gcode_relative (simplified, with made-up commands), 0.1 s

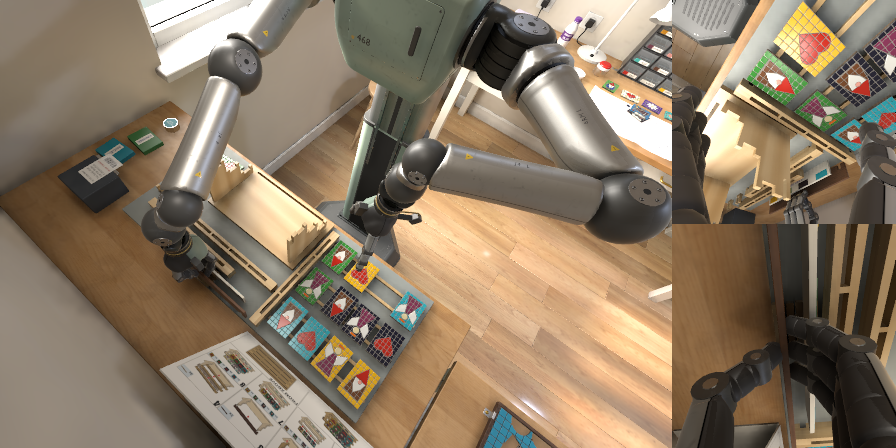R 685 -107 929, -2 0 -100, -100 3 2, 0, tips 0 -9 144, 23 9 147, 0 9 146, -23 9 147. L 395 179 1042, 9 -16 -98, 83 55 -1, 126, tips 0 76 145, 23 -74 147, 0 -74 147, -23 -74 147. Base. Camera 776 296 1742, -45 -23 -86, -60 79 11

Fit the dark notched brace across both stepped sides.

T1 G91 G1 X-1.0 Y0.0 Z6.4
